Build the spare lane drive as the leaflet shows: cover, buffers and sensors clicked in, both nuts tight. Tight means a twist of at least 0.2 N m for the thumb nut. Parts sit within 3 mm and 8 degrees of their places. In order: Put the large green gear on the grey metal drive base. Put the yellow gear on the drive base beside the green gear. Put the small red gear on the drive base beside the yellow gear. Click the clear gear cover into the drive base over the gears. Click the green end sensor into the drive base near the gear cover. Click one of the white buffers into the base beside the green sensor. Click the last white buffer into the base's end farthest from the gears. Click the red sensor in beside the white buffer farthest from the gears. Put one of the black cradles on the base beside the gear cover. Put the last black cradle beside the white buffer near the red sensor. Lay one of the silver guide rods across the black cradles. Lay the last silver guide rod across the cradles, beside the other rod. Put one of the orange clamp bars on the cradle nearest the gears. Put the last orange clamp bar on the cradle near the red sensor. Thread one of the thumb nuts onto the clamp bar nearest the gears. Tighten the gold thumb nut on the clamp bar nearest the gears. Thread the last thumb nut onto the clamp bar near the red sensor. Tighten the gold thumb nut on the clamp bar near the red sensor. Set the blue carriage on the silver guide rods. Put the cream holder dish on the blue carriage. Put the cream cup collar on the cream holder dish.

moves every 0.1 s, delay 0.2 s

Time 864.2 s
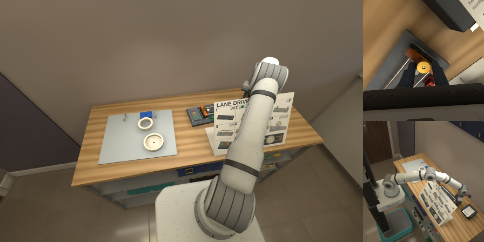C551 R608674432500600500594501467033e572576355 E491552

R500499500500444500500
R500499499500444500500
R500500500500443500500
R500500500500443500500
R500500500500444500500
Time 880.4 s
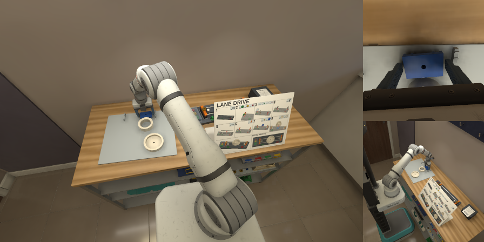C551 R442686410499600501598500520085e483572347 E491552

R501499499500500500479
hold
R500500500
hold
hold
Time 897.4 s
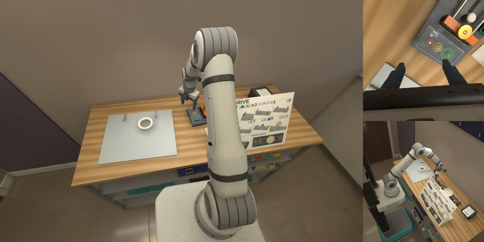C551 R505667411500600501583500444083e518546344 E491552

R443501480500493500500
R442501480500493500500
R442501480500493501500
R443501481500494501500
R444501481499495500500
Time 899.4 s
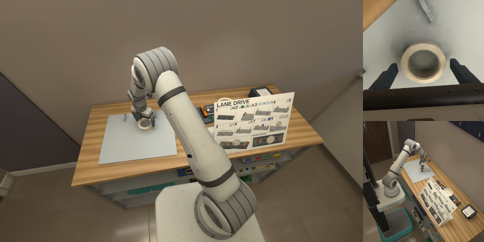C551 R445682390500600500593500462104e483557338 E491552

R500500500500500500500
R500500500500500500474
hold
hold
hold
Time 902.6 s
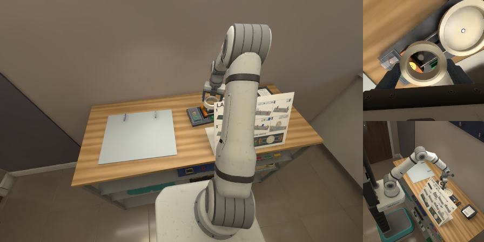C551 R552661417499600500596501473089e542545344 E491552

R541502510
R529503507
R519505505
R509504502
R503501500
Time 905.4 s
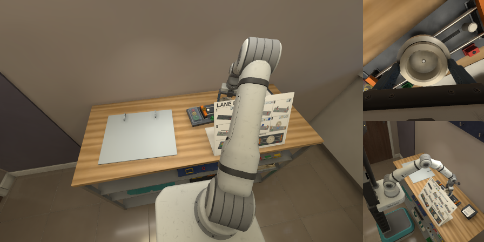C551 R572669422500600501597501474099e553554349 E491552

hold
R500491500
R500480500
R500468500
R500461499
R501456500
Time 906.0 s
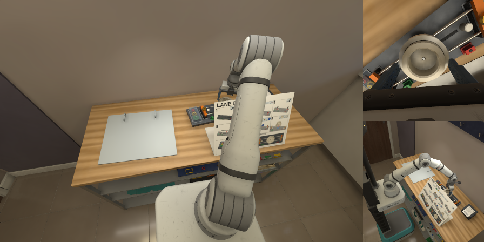C551 R572661422500600501597501474099e552551347 E491552

R501456500
R500461500
R500468500
R500476500
R500484500
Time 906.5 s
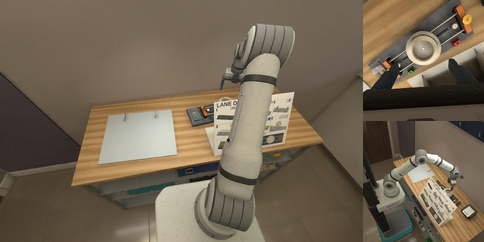C551 R572641422500600502597501474099e551543340 E491552

R500492500
R500497500
hold
hold
hold
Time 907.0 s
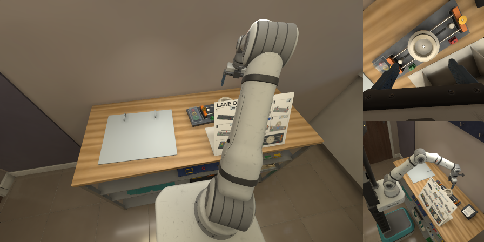C551 R572636422500600501597501474099e550541338 E491552

hold
hold
hold
hold
hold
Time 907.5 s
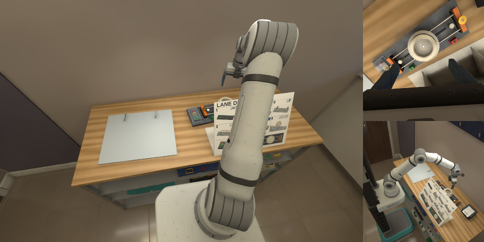C551 R572636422500600501597501474099e550541339 E491552

hold
hold
hold
hold
hold
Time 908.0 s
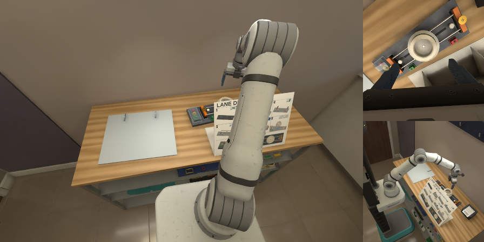C551 R572636422500600501597501474099e550541339 E491552

done
